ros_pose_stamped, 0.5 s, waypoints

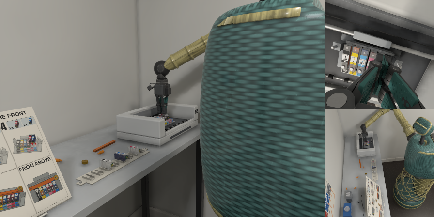R 704 -503 115, 1 0 -100, 5 -100 0, 0. Base. Camera -109 667 409, 56 -81 -20, -82 -57 -2
pose: {position: {x: 0.7035, y: -0.5026, z: 0.1147}, orientation: {x: -1.000, y: -0.027, z: -0.007, w: 0.002}}
gripper: {position: 0.0000}
base: {forward: 0.0000, left: 0.0000, turn_left: 0.000}

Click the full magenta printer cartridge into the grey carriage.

pose: {position: {x: 0.7035, y: -0.5026, z: 0.0967}, orientation: {x: -1.000, y: -0.028, z: -0.005, w: 0.000}}
base: {forward: 0.0002, left: 0.0000, turn_left: -0.001}
